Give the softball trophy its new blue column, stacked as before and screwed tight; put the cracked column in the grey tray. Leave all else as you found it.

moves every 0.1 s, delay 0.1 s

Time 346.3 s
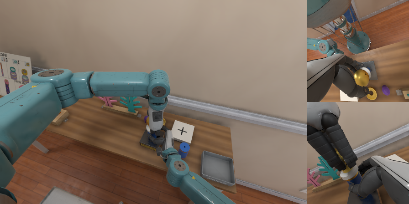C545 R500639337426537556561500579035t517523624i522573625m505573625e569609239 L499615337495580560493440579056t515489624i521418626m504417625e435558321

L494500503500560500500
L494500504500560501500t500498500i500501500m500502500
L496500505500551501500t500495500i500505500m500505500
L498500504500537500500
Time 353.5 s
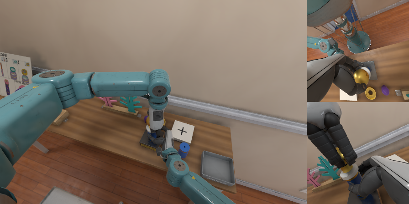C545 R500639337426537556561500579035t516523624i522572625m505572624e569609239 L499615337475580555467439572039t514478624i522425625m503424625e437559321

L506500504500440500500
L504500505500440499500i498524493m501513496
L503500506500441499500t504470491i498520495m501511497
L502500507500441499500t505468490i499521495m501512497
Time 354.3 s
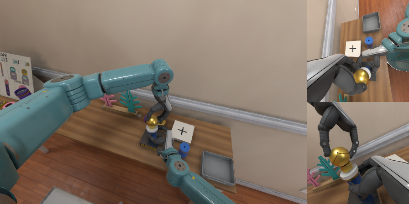C545 R500639337426537556561500579035t516523624i522572625m506572624e569609239 L500615339447579471430439462039t514479624i522425625m503425625e441562321

L495500504501441500500
L495500503500441500500
L494500502500440500500t505473492i498518495
L494500500501440500500
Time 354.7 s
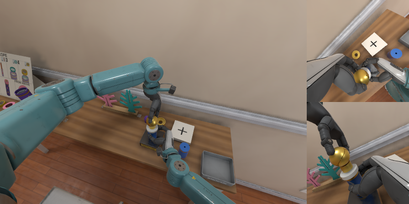C545 R500639337426537556561500579035t516523624i522572625m506572624e569609239 L499615339488579441484439422039t514479624i522425625m504424625e435565319

L494500499501441500500e481508493
L494500498500441500500t506470491i499520495m501511497e483508493
L495500496500440500500t506468490i499521495m501512497e486511492
L496500495500440500500e490513492
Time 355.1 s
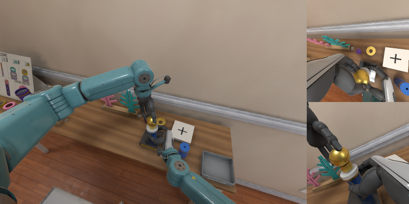C545 R500639337426537556561500579035t516523624i522572625m506572624e569609240 L499615339538580452549439437039t516479624i521425625m504425625e427569316

L496500494500442501500
L498498495500452501500
L499496496500464500500t501469490i500521495m501510497
L500496498500480500500t500475493i500517496m501508498
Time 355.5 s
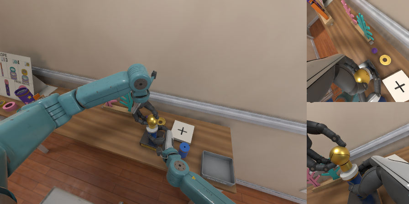C545 R500639337426537556561500579035t516523624i522572625m506572624e569609239 L498614339560580492579440489039t518479624i521425625m503426625e425574313

L500498499500492500500t499479495i500514497m501507498
hold
Lm501507498
hold
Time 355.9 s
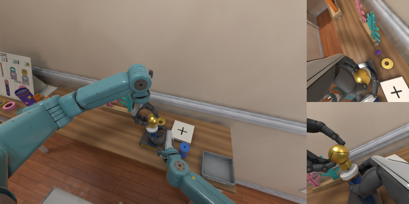C545 R500639337426537556561500579035t516523624i522572625m506572624e569609239 L498613338560580499580440499040t517480624i522425625m504425625e425575313

Lt500476494i499515497
Lt501474493i499517497m501508498
Li499517496
Lt501474493m501509498
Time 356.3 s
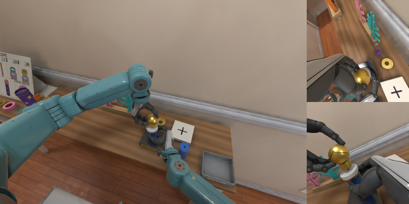C545 R500639337426537556561500579035t516523624i522572625m506572624e569609239 L498613338560580499580440499039t516480624i522425625m504425625e425575313

L499496501500501500500
L498486501500503500500
L493482502500512500500
L486488505500530500500e483479505
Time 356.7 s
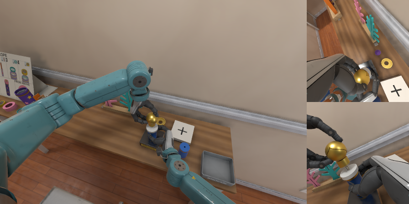C545 R500639337426537556561500579035t516523624i522572625m506572624e569609239 L497610338560580497580440495039t515480624i522425625m504425625e425574313

L480497507500543500500e477475504
L479501508500548500500t502473492i499517496e480480501
L479505507499549500500
L476513506500549500500t503470491i499520495m500511497
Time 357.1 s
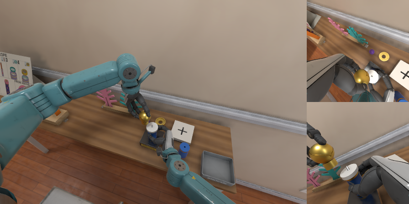C545 R500639337426537556561500579035t516523624i522572625m506572624e569609239 L489609340547580463563440450039t515480624i522425625m504425625e418566314

L475522506500549500500t503467489i498522494m500512497
L477529505500549500500t503465488i498523494m500513496
L480533504500549500500t503466488i499522494m501512496
L480536503500550500500t503467489m501511497
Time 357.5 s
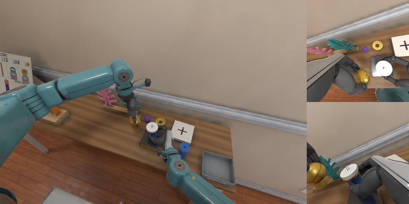C545 R500639337426537556561500579035t516523624i522572625m506572624e569609239 L478618341511580441515440422039t515479624i521425625m503425625e413565313

L479537502500550500500t503469490i499521495
L480536502501550499500t502471491i499520495m501510497
L482535501501548499500t502472492i499518496
L484533500500543500500t502474492m501509497
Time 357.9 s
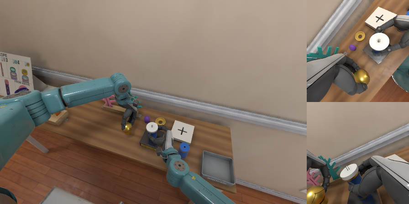C545 R500639337426537556561500579035t516523624i522572625m506572624e569609239 L468634342469580448459440431039t516479624i522425625m503425625e413569311

L488530499500532500500t502474493i498517496m501509498
L492527500500517500500t502475493
L495521500t501486497i499509498m500505499
L498510501t500499500i501501500m500501500
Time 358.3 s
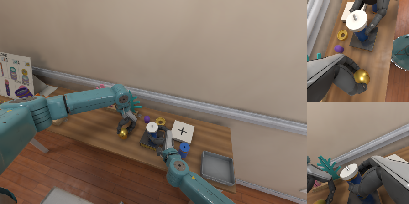C545 R500639337426537556561500579035t516523624i522572625m506572624e569609239 L462647343452580463436440452040t516479624i521425625m503425625e414573309

Lt500501500i501499500m500499500
L500501500t500501500i501498500m500498500
Lt500501500i500498500m500498500
Lt500501500i500497500m500497500
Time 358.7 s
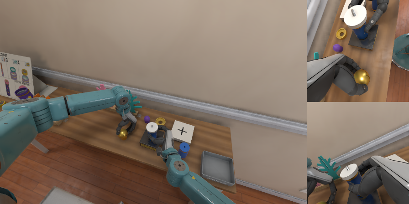C545 R500639337426537556561500579035t516523624i522572625m506572624e569609240 L462648343452580463437440452044t515482624i522423625m503423626e414573309

Lt500508500i500493500m500493500
Lt500510500i499492500m501492500
Lt500507500i499496500m501496500
Lt500502500
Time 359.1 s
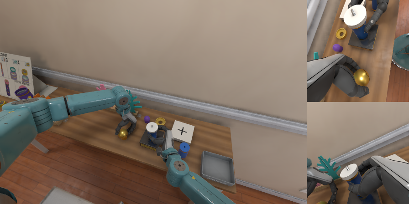C545 R500639337426537556561500579035t516523624i522572625m506572624e569609239 L462648343452580463437440452059t515490624i522416625m504416626e414574309

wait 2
L505492504
L510483507
L517472510501500499500
L522464510503500497500t500501500i500499500m500499500
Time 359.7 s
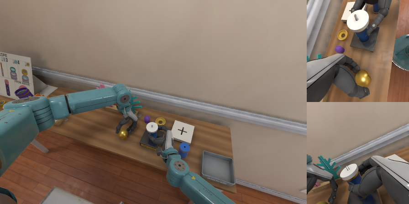C545 R500639337426537556561500579035t516523624i522572625m506572624e569609239 L464644344452580463436440452059t515491624i521416625m504416626e415573310

L526459503506500492500
L527457495509500488500t500502500i500498500m500498500e487486501
L526457490510500486500e483486498
L527460489511500485500t500502500i500498500m500498500
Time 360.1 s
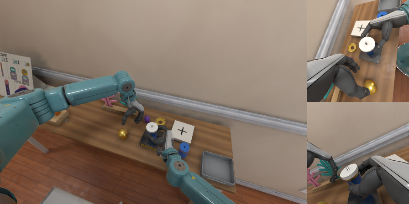C545 R500639337426537556561500579035t516523624i522572625m506572624e569609239 L475628346461587471431451447061t515491624i521415625m504415626e414567312

L531472489512500484500
L533486488512500484500t500503500i500497500m500497500
L534501487513500482500i500498500
L531511488513500481500
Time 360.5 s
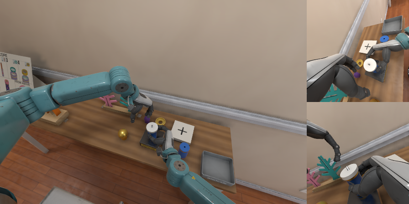C545 R500639337426537556561500579035t516523624i522572625m506572624e569609240 L488616342482598487422478441065t515493625i521413625m504413626e409566311

L522520491508500487500
L512525495503500495500t500497500i500503500m500503500
L506524498t500495500m500502500
L502517500t501485499i500509500m500505499
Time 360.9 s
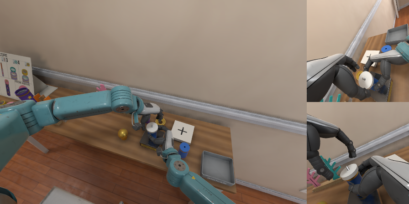C545 R500639337426537556561500579035t516523624i522572625m506572624e569609240 L499623338500600500420500439068t515495625i521412625m504412626e409574306

L500510501t500497500i500504500m500504500
L499506501t500495500i500507500m500509500
Lt499493500i500510500m500512500
Lt499490500i500511500m500512500
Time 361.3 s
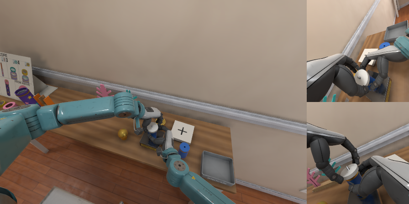C545 R500639337426537556561500579035t516523624i522572625m506572624e569609239 L499628338500600500420500439053t516487624i521419625m504418625e409576305

Lt500491499i500505499m500501499
Lt502476495i499513497m500503498
Lt504462488i499522494m500508496
Rm499489497 Lt504463488i499524494m500510497
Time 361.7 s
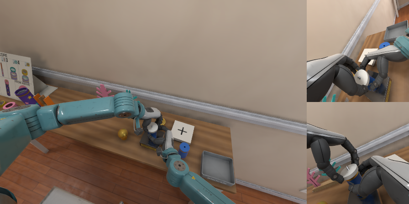C545 R500639337426537556561500579035t516523624i522572625m506572624e569609239 L499628338500600500420500439045t515483624i521423625m504423625e409576305

L500500500t504461487i499528492m500514496
Lt504462487
hold
Lm501513497
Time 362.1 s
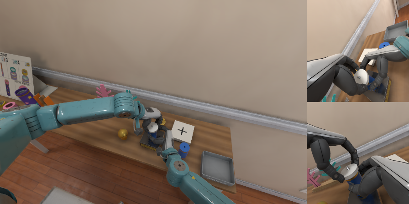C545 R500639337426537556561500579035t516523624i522572625m505572624e569609239 L499628338500600500420500439043t515482624i521423625m504424625e409576305

hold
L500495500
L500485500
R501497500 L494477503500498500500
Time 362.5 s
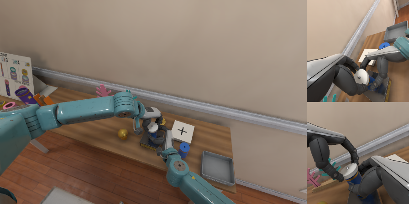C545 R500639337426537556561500579035t516523624i522572625m505572624e569609239 L499627338500600500420500439043t515482624i521423625m504424625e409576305

R501487500e507498504 L483475506500494500500
R500470501e512495508 L469482510500488500500
R501455500e516492511 L458494513500483500500
R501447500e516490514 L452504515500481500500
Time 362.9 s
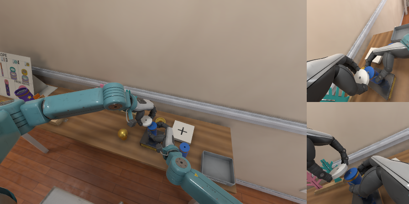C545 R500630337426538556561501579035t514523624i521572625m504573625e572608241 L490618341500600500428500430043t515482624i521423625m505423625e404571304

R500444500e513489516 L451507516500481500500
R507452496501502500500e513491510 L456506514500484500500
R520465490501504500500 L466504511500487500500
R533484483500507500500t505534488m500487496 L479503507500492501500
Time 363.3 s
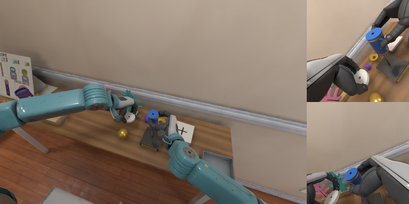C545 R503609336428538558563500578035t513523624i521572625m504573625e578604246 L471621347501600500448500414043t515482624i521423625m505423625e392566297

R542501478500509500500e524504471 L492501503500496501500
R546513477501510500500e526504465
R546518476501510500500e525503462
R545520476500510500500e522501461 L500500500
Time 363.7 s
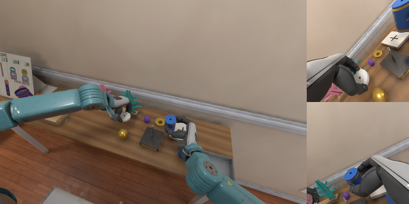C545 R523611326437538568573500568035t513523624i521572625m504573625e591605232 L467621348500600500453500411043t515482624i521423625m505423625e390565295

R545521477500510500500e520497462 L500500500
R545522477500510500500e519494463
R545522477500510500500t506535488e518493464
R545521477500510500500e517491466
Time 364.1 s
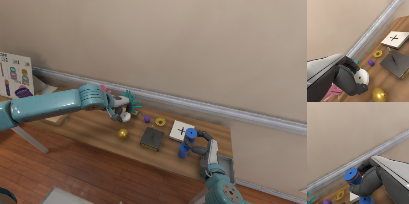C545 R540619317446538575581500558035t513523624i521572625m504573625e597604220 L467621348500600500453500412043t515482624i521423625m505423625e390565295

R545520477500510500500e512492464
R545520477500510500500e502495459
R544521477500510500500e494498456
R539519480500509500500e490499461
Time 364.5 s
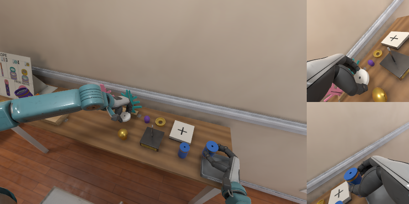C545 R560628308457538582589500546035t515522624i521572625m504572625e602600204 L467621348500600500453500412043t515482624i521423625m505423625e390565295

R530515484500507500500e490499471
R519509490500505500500e492500483
hold
hold
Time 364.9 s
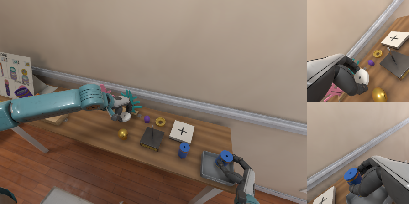C545 R572633302465538586592500538035t515522624i521572625m504572625e599600191 L467621348500600500453500412043t515482624i521423625m505423625e390565295

hold
R500500500
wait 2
R500508500t506535487e491504497
R500516500e483508494
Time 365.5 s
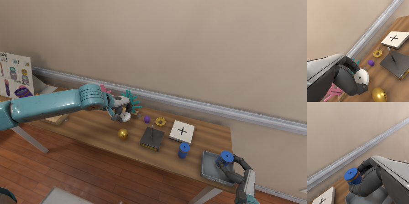C545 R572633302465538586593500538035t515522624i521572625m504572625e599600190 L467621348500600500453500412043t515482624i521423625m505423625e390565295

R500522500e477511493
R500526500e475511494
R500524500e476510495
R499517499t503528492i499480494m500491497e479508496
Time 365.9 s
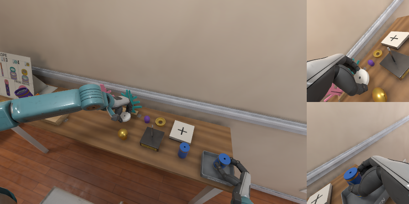C545 R572642302465538586593500538035t517522624i521572625m504572625e590604188 L467621348500600500453500412043t515482624i521423625m505423625e390565295

R499509499t501510498i500493499m500497499e488504497
R500503500t500499500i500501500m500501500
Rt500499500i500501500
Rt499499500i500502500m500502500
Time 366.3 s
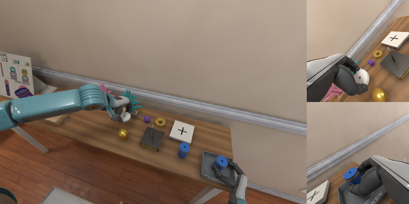C545 R572646302465538586593500538037t517521624i522573625m504573625e584606187 L467621348500600500453500412043t515482624i521423625m505423625e390565295

Rt499499500i500502500m500502500
Rt499494499i500506500m500506500
Ri500506500m500506500
Rt499496500i500504500m500503500
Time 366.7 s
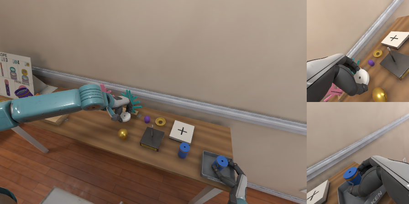C545 R572647302465538586593500538043t516518624i522576625m504576625e584606187 L467621348500600500453500412043t515482624i521423625m505423625e390565295

Ri499500500
Lt505462487i500527493m499514496
Rt499501500i500499500
hold
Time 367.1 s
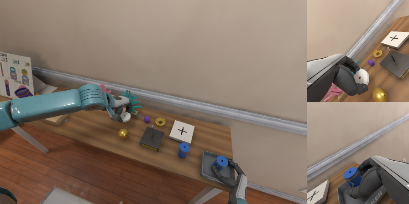C545 R572647302465538586593500538050t516514624i521579625m504579625e584606187 L467621348500600500453500412043t516482624i522423625m504423625e390565295

hold
R503490493e497497488
R506478485500499499500e495492476
R505466481500496497500e500486471
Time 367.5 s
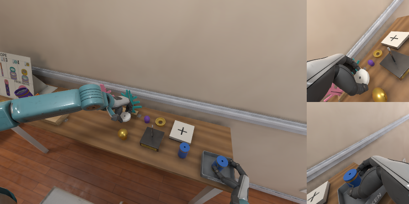C545 R572644300465538586593500538050t515515624i521579625m504579625e584605185 L467621348500600500453500412043t517482624i522423625m504424625e390565295

R502460484499491493500t500499500m500501500e517480477
R492469498498483487500e537481498
R481482512497475481500i500501500
R477491518496470477500
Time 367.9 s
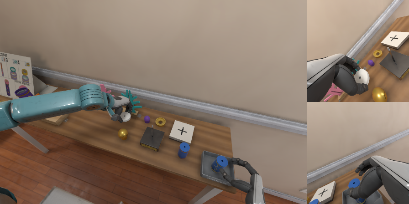C545 R570630296456545577583489554051t515514624i521579625m504580625e591598178 L467621348500600500453500412043t517482624i522423625m504424625e390565295

R478494518496469475500t500499500i500502500m500501500
R478496518496468475500i500501500
R476496519495468475500t500498500i500501500m500501500e540473556
R476496520495468475500e529475558 Lt502462487
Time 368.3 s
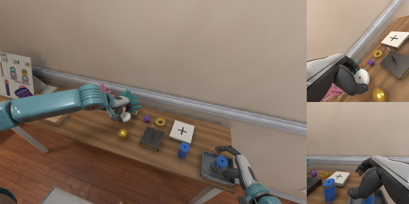C545 R560629303447567551543469585052t515513624i521581625m504580625e612590196 L467621348500600500453500412043t517482624i522423625m504424625e390565295

R474496520495468475500i500501500m500501500e519478559
R474496519495469475500e511479560
R473496519495469476500t500499500i500502500m500502500e505477563
R473497518495468476500e500471568
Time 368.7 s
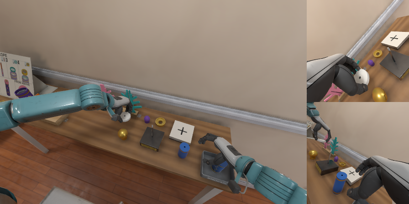C545 R548628311461590520483471594055t515512624i521582625m504582625e621578227 L467621348500600500453500412043t516482624i522424625m504423625e390565295

R473497517495467475500t500498500
R475497516495468475500
R477498514496469476500
R480502512497477482500
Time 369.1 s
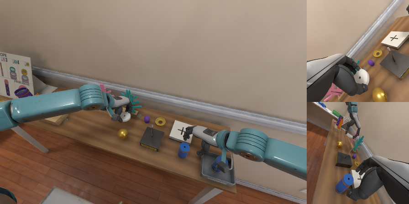C545 R539628317491600502436492576058t515510624i521583625m504583625e615564255 L467621348500600500453500412043t516482624i522424625m504423625e390565295

R484506510498487490500
R491506506499495496500
R497502502
hold
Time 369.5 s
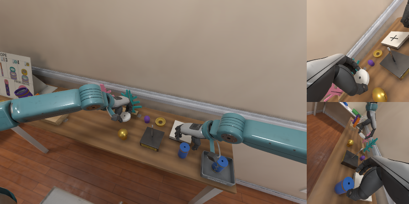C545 R535630319500600500427500568058t515510624i521583625m504583625e609561263 L467621348500600500453500412043t516482624i522424625m504423625e390565295

hold
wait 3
R500513500t501503500i500499500
R500527499t501509500i500494500m500498500
R499534499t500506500m500495500
